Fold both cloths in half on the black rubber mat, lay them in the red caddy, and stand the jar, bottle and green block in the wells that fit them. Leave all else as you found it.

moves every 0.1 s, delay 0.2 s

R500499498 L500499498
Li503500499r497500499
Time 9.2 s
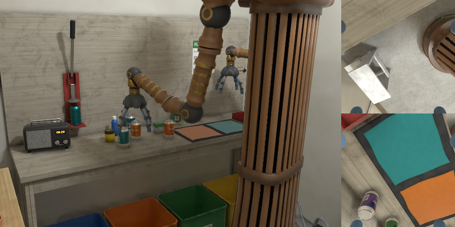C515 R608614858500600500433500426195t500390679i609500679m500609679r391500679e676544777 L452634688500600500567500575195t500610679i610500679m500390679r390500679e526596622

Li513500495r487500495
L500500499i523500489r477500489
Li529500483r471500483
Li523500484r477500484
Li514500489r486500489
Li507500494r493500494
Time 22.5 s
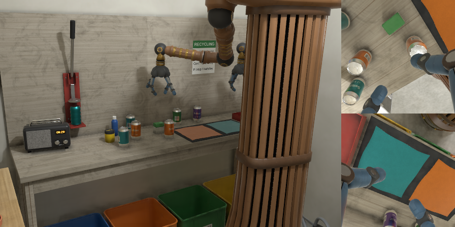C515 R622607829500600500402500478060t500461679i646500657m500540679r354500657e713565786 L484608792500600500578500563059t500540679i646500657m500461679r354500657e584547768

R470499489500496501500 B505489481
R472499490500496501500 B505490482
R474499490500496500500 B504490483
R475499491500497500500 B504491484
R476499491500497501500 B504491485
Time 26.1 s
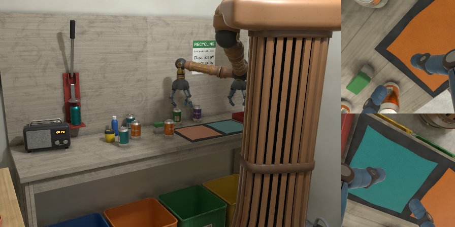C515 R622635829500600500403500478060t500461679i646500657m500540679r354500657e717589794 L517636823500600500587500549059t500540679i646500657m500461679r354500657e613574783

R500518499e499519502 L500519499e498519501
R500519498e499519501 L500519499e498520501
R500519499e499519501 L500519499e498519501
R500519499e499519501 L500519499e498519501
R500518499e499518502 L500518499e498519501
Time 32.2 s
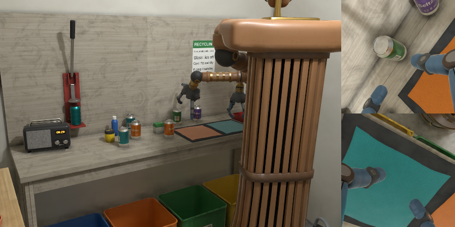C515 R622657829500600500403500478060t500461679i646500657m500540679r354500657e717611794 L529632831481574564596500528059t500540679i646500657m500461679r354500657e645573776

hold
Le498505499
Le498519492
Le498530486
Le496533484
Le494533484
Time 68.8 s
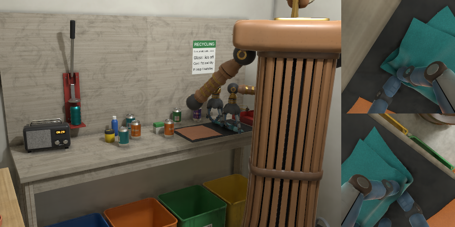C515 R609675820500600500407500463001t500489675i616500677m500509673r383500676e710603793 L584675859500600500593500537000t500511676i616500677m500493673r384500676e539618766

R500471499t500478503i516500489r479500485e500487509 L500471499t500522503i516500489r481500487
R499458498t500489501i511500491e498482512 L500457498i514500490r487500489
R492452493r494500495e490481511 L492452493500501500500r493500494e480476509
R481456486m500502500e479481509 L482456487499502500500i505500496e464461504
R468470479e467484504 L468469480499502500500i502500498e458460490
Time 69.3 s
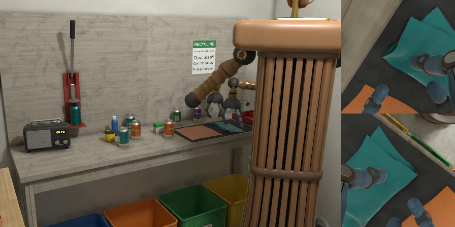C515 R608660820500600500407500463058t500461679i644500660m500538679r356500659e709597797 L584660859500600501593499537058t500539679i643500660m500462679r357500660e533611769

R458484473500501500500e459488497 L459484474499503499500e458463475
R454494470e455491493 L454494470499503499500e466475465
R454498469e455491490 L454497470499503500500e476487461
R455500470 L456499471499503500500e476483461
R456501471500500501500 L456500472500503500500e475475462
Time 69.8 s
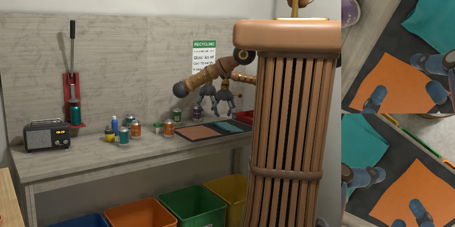C515 R587649807500600500407500464060t500460679i646500657m500540679r354500658e688590795 L563649847500600500595500532059t500540679i646500657m500461679r354500658e513595754

R456507471 L456507472500503500500e482483461
R459516473 L459516473499503500500e491496463
R470526480 L471526480e499505473
R483530488 L483530488e503509483
R495520495 L494519495
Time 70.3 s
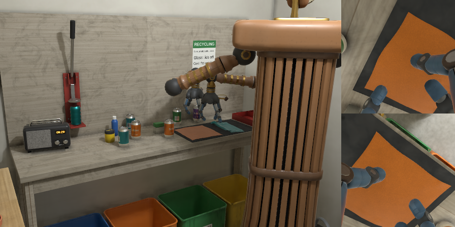C515 R565653794501600499407500464060t500460679i646500657m500540679r354500658e669587788 L541653834500600500596500526059t500540679i646500657m500461679r354500658e505588736

R501507499 L499505498
hold
hold
R501515499501500500500 L500514498501499500500
R502529499501499499500 L500528499501498499500
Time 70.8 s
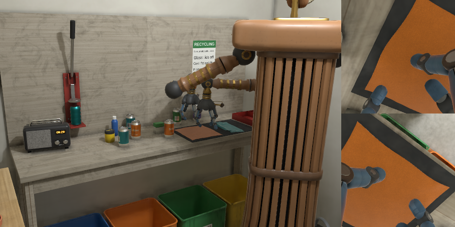C515 R560662791500600500407500464060t500460679i646500657m500540679r354500658e665589784 L537662831500600500597500526059t500540679i646500657m500461679r354500658e506591731

R502531499 L501530499501498499500
R502525500 L500524499e505509498
R503520499 L502519498e503505500
R502514499 L501513499
R501506499 L501506499
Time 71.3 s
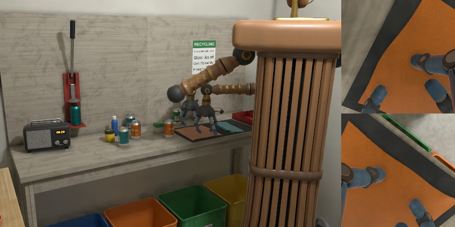C515 R561675791501600500407501463060t500460679i646500657m500540679r354500658e664594780 L536675830501600500596499528059t500540679i646500657m500461679r354500658e510597729

L501501499
hold
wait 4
L502499499
hold
hold
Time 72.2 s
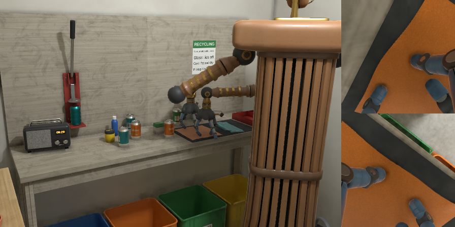C515 R561678791501600501407501463060t500460679i646500657m500540679r354500658e664594779 L536678831501600501596499528059t500540679i646500657m500461679r354500658e510598729

hold
R501500498
R501501498
R501501499 L501500499
R501501499
hold
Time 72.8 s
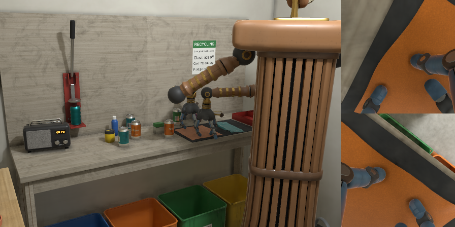C515 R561679791501600501407501463060t500460679i646500657m500540679r354500658e664595779 L537678831501600501596499528059t500540679i646500657m500461679r354500658e510598729

L500500499
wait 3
Lm499499501
L501500499
Rm500501500 Lm499498501
hold
Rt500501500
R501501499
hold
hold
R501502499t500505500m500495500 L501501499t500494500m500505500
R501503499t500511500m500490500 L501502499t500488500m500511500
Rt500503500m500489500 L501503499t500487500m500512500
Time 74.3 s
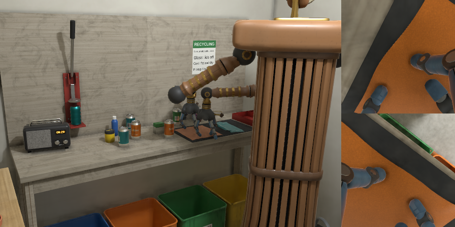C515 R561679791501600501407501463060t500461679i646500657m500540679r354500658e663594779 L536678831500600501596499528058t500539679i646500657m500461679r354500658e510598730

R503504499t500496500m500488500 Lt500487500m500499500
R504504500m500487500 L504504499t500487499
Rm500486499 Lt500497498i499500501m500507498r501500501
Rm500484499 Lt500496496i494500505m500517495r505500504
Rt500503499m500491496 Lt500494494i493500506m499524492r507500506
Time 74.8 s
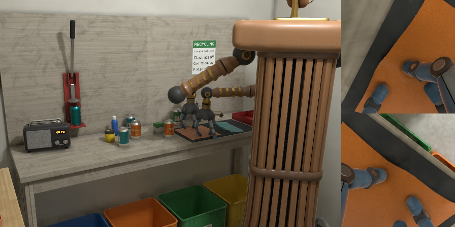C515 R560678791499600500407499463053t500461679i646500657m500533682r354500658e664595779 L536678831500600501596500528038t500521679i646500657m501463679r354500658e510598730

Rt500510497i495500504m500485492r503500502 Li492500506m499521492r508500506
Rt500515495i493500506m500479488r507500506 Lt500495497i492500506r508500506
Rt500513495i492500506m500480490r508500506 Lt500497499i492500506r508500506
Rt500508497i492500506r508500506 Lt500508506i509500493m500488508r491500493
Rt500504499i492500506m500496499r508500506 Lt500506506m500493508
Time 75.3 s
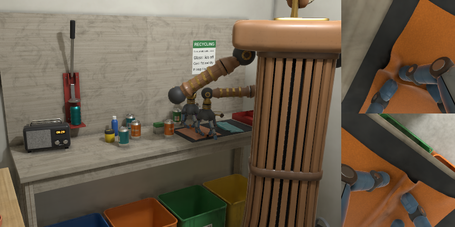C515 R561680792500600500407500464019t500473675i640500662m500512672r360500662e664595779 L537680831501600501596499528009t500514673i635500666m500486671r365500666e511599730

Rt500502500i492500505m500498500r508500505 Lt500503505m500499507
Rt500502500i492500505r508500505 Lt500500503m500499503
Rt500502500i492500505m500498500r508500505 Lt500498501m500502501
Rt500503500i492500505m500498500r508500505 Lt500496498i499500501m500504498
Ri492500505m500497500r508500505 Lt500492496i496500504m500511495r504500503
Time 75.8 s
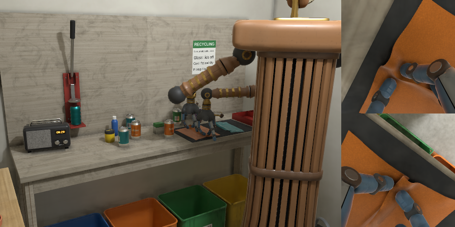C515 R561680791501600501407501463010t500478674i629500670m500507670r371500670e663595778 L536679831501600501596499528015t500518679i646500658m500482678r354500658e511599729

Rt500503500i491500504r509500504 Lt500488493i492500506m500517490r508500507
Ri493500504m500497499r507500503 Lt500491495i492500507m500514492r508500507
Rt500503499i494500502m500497499r505500502 Li492500506m500508495r508500506
Rt500503499m500497499r503500501 Lt500496498i492500506m500507496r508500506
Li491500506r507500505
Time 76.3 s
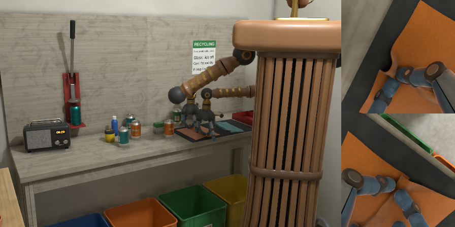C515 R561680791501600501407501463003t500481674i617500676m500504670r382500676e663595778 L537680831501600501596499528000t500510675i639500664m500491674r362500665e511599729

Rm500498500 Lr508500505
Rt500502500 Li501500499r507500504
Rm500497499 Lt500497498m500506497r506500504
Rt500503499 Lt500497499m500505498r506500503
R501498499t500503499m500496498 L500497499t500496498m500506496
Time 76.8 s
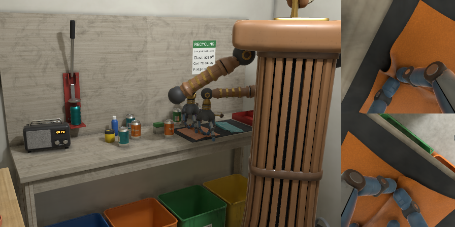C515 R561680791501600501407501463000t500483674i615500677m500503671r384500676e664595779 L537679831501600501596499528000t500510675i624500674m500490674r374500672e511599729

R501488499 L500488499t500495497m500508495r503500501
R501478498t500503499 L500478499500500501500t500494497m500509495r504500502
R501473499500499501500 L500473499r505500502
R501475498m499496498 L501475498t500494497e493488505
R501484499 L500484499m500510494e495491505
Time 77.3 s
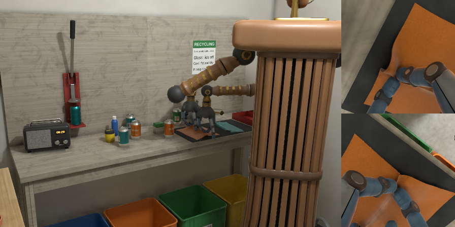C515 R561674791500600501407501463000t500484674i615500677m501502671r385500677e664594780 L536673831500600501596500528000t500510676i624500674m500491675r379500675e510597729

R500494499t500503499 L501494499499500500500i505500497r502500501
R500499499t500504498m500495497
hold
hold
hold
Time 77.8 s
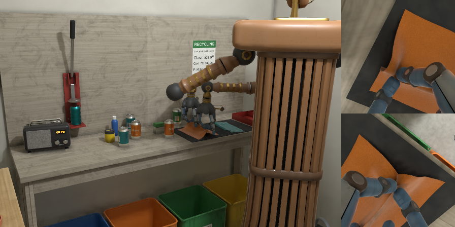C515 R561668791500600501407500462000t500484675i615500677m501502672r385500677e665592782 L536668831500600500596500528000t500510676i628500672m500491675r384500677e508594730

R503483498 L502483498
R505467498499500500500 L504468498500499500500
R510461501e506486513 L509462501500498500500e494487509
R517464505 L517464505500497500500e495488516
R525471512 L525471511500497500500
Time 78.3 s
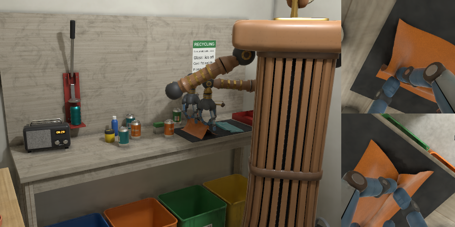C515 R563657791500600500407500462000t500484675i615500677m501502672r385500677e668589786 L538657831500600500595500530000t500510676i629500671m500491675r385500677e506591731

R531481516 L530480516500497500500
R534486518499501499500 L534486518499498500500
R534489518 L534489518499498500500
R531495516 L531495516500497500500e508501529
R526503512 L525503512
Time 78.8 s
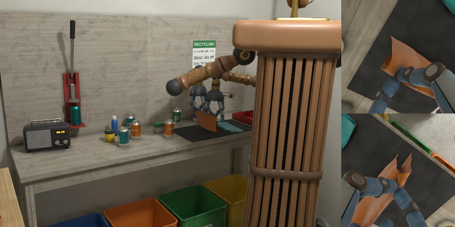C515 R578646800499600500407499463000t500484675i615500677m501502672r385500677e682589793 L554646840500600500594500535000t500510676i629500671m500491675r385500677e508590747

R512514504 L511513504501499500500
R498523497 L499522496
R490525492 L489524491
R487522490 L486522490500501500500e499506485
R485521489 L485521489500502500500e498503485
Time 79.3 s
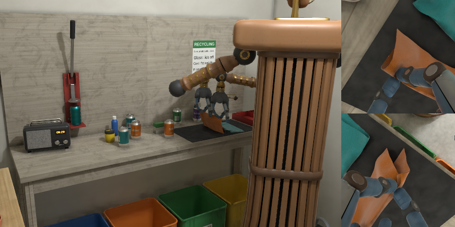C515 R583654803500600499407500463000t500484675i615500677m501502672r385500677e687593793 L559653842500600500593500537000t500510676i629500671m500491675r385500677e511593750

R485520488 L485520489e498504483
R485519488 L485519488501501500500e499504482
R484519488 L484519488501502500500
R484517488 L483517488500503500500
R484515488 L484515488500503500500
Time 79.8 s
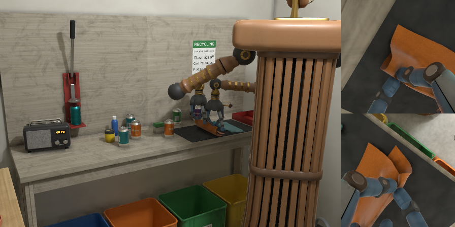C515 R574667796501600499407500463000t500484675i615500677m501502672r385500677e677596787 L549667836500600500594500534000t500510676i629500671m500491675r385500677e510596739

R484513488 L484513488500503501500
R484511488 L484511488500503501500
R485509489 L484509489500503500500t500493496
R487507490 L487507490500503500500
R493504493 L493503493500502500500
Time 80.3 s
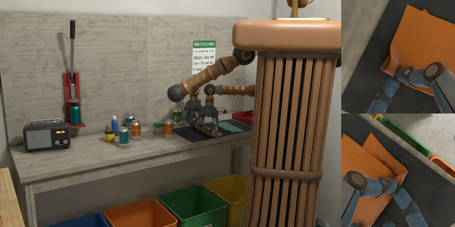C515 R564674791501600499407500463000t500484675i615500677m501502672r385500677e667596781 L539674830500600500596500528000t500510676i629500671m500491675r385500677e509596730

L498500497e498497499
Le498497502
Re498496502
R501499499
hold
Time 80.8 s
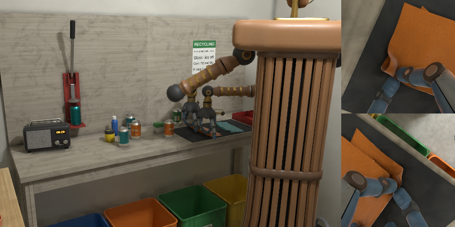C515 R562676789500600499407500463000t500484675i615500677m501502672r385500677e666595780 L537675829500600500596500526000t500510676i629500671m500491675r385500677e509595729

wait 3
R501499499
Rt500503498i502500500m499497498r498500500 Lt500495497i501500499m500509495r498500499
R501497499t500497500i512500494m499507502r489500495 L501497499t500503500i505500496m500499499r488500494
R501495499t500489503i518500490m499521506r478500488 L501495499t500515502i514500489m500485503r479500487
R501492499t500486504i523500486m500528507r482500489 L501492499t500520503m500479504r478500486
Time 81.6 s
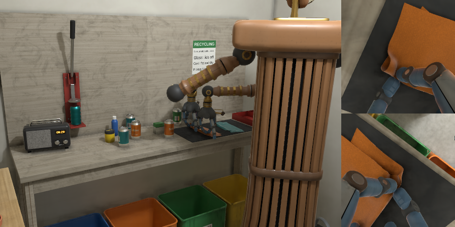C515 R562675789500600499407500463000t500484675i617500676m500502672r383500676e666595780 L537675829500600500596500526000t500510676i628500672m500491675r384500677e509595729

R501486498i518500488r484500489 L501485499t500517503r484500489
R501473499i512500491r487500490 L501472499i508500494m500489502r489500492
R502460500i508500494 L502461499i505500496r492500494e491484504
R505453501 L504453501i505500496e490480507
R511455505500500500500 L511454505500500500500i505500495e492482515
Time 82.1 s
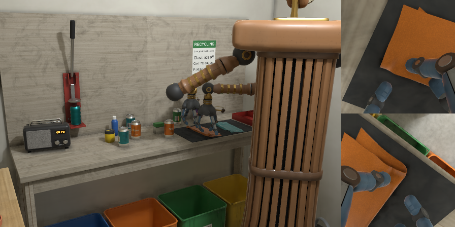C515 R562666789500600499407500463040t500470678i642500661m500530679r357500660e667592783 L537666829500600500596500526040t500530679i640500663m500470679r358500661e506591729

R523464513 L524463514e497489527
R534475521500501500500 L535475521499499500500i504500497e503496538
R541487526 L541488526i505500496e508501544
R544497527499501499500 L544496527500499500500e512504544
R543500527499502499500 L544499526500498500500i501500499e514505543
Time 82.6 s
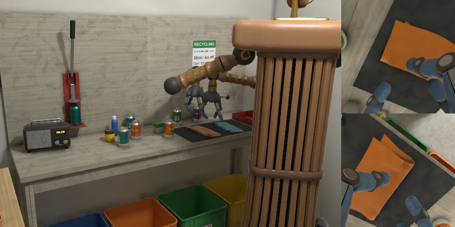C515 R573647796499600500407499464041t500470679i646500657m500531679r354500658e680589792 L548647836500600500596500527041t500531679i643500660m500470679r354500658e506586745

R543500527500502499500 L543499526e516504543
R543500526 L543499526501499500500i501500499e519504543
R543501526500501499500 L543501526501499500500e522504542
R543506526 L542506526500498501500e524504542
R541514525 L539514524499498503500e527504542
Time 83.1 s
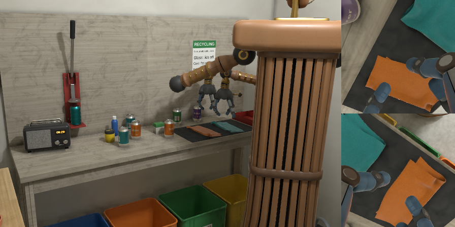C515 R597647812499600500406499466041t500470679i646500657m500531679r354500658e702593798 L572647852499600500595501530041t500531679i644500659m500470679r354500658e515588768

R535525521500499499500 L532525520498497506500e529506538
R529532516500498499500 L524532516497497507500e529507533
R522532512501497500500 L516533511497497507500e526507526
R515525507501498500500 L510526506498498506500e520505518
R507512502 L505513501
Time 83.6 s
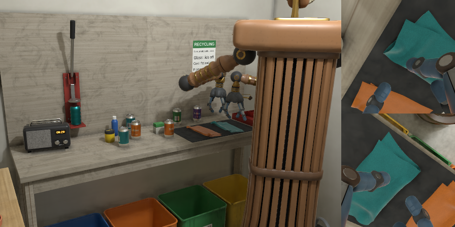C515 R616659824500600500407499464041t500470679i646500657m500531679r354500658e717600796 L589659863491599494593511535041t500531679i644500659m500470679r354500658e531591788

L501503499
hold
R501499499
L501501499
L501509499
